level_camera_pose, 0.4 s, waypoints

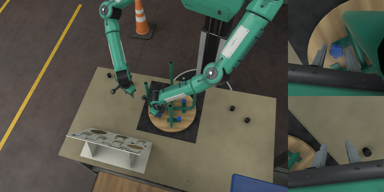R -250 1316 749, 1 100 0, -75 1 66, 43. L -67 1384 635, 1 100 1, 65 -1 76, 42. Base. Camera 1431, -10 87 48, 99 12 0
R437829437501600500425501566043 L483846409501600501565499576042 B500500500

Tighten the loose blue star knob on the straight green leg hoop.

R438829437501600500425500566043 L483846409498600503482497598042
